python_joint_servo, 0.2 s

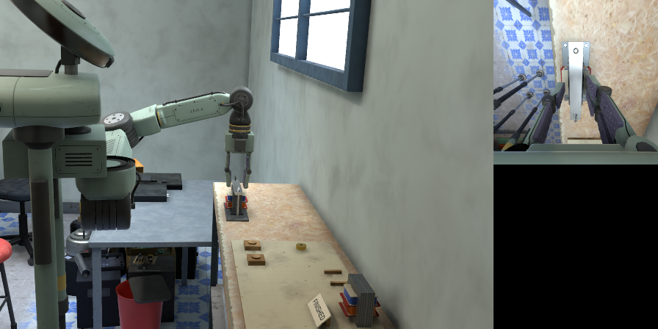R joints -88 106 72 97 -108 -106 86, 613 293 101, 0 2 -100, 98 -17 0, 38. Torso joints 560. Base. Camera 201 -1258 531, 27 94 -23, 96 -26 5
arm.servo_j([-1.537, 1.856, 1.250, 1.692, -1.889, -1.842, 1.503])
arm.gripper.move(0.038)
torso.move(0.560)
base.move(0.000, 0.000, 0.000)

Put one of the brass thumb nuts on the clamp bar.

arm.servo_j([-1.521, 1.882, 1.225, 1.659, -1.917, -1.871, 1.457])
arm.gripper.move(0.042)
